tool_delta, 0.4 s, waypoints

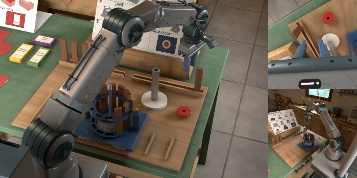R 217 997 1275, 1 100 1, -65 2 -76, 32. Base. Camera 1186, 0 66 75, 100 -1 0

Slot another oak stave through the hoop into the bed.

R511440518499499458500 B500500500
